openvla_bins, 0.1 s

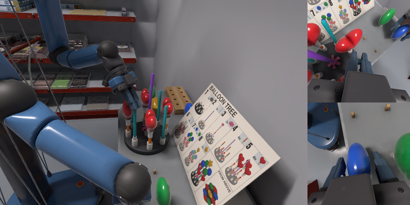R -68 284 570, -12 54 83, 99 -3 16, 63. L -68 13 708, 44 89 7, -65 37 -66, 10. Base. Camera 622, 6 -85 -53

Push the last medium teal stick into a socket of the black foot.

128 128 128 128 128 128 171 128 130 129 128 128 128 0 128 128 128
